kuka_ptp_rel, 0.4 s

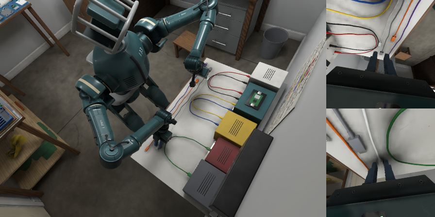R joints 93 32 -117 119 -101 94 -1, 345 -202 18, -1 -47 -88, 100 -1 -1, 20. L joints 112 44 -115 127 -88 100 -10, 348 248 129, 0 46 -89, -100 -2 -1, 19. Torso joints 344. Base. Camera 673 -354 982, -39 31 -86, 80 58 -15

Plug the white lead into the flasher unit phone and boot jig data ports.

R: PTP_REL {A1 -0.36, A2 0.07, A3 -0.19, A4 -0.08, A5 -0.66, A6 -0.52, A7 0.17}
R: GRIP(0.0)
